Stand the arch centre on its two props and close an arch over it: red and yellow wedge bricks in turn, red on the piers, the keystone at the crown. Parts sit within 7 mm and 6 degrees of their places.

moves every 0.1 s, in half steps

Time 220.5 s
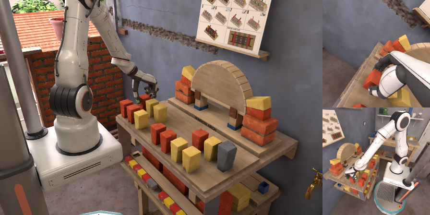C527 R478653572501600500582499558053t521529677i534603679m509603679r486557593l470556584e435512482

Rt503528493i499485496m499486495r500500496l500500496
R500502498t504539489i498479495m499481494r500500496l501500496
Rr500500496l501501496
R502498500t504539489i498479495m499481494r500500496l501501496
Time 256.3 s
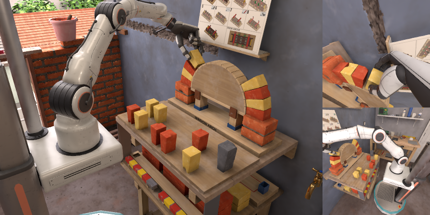C527 R545597592535579450582500558050t522531677i534602678m509602678r485560579l469560572e453534508

R497496493
hold
hold
hold
R501506496
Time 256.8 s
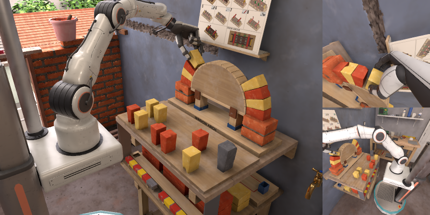C527 R544597591535579450582500558050t522531677i534602678m509602678r485560579l469560572e453534507

R501516496
R501518496498500498500
R501514496
R501508496
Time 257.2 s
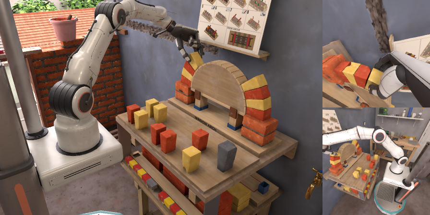C527 R545601591536579450582500558050t522531677i534602678m509602678r485560579l469560572e453534508

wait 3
R501500496t501516497i499491499m500492498
R501502496t501500500i500499500m500499500
Rt500499500i500501500m500501500
Rt500499500i500502500m500502500
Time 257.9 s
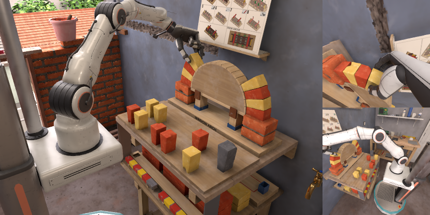C527 R545601591536578450582500558053t522528677i534603678m509603678r485560579l469560572e453534508

R499500496t500499500i500502500m500502500
R498496498t500498500i500503500m500502500
R490484508t500491500i500508500m500508500r500500504l501498504
R482474519t500493500i500507500m500507500r500498505l500498504
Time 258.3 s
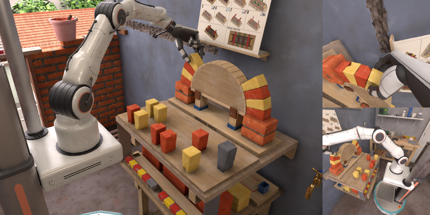C527 R544600592536578450582500558061t522526677i534608678m509607678r485560580l469559573e453535508

R468468526501496496500t500496500i500504500m500504500r500497510l501497508
R459470522500494492500l500499505
R445480509498494491500r500500505l501500505
R434494495495496493500r500500503l501500502
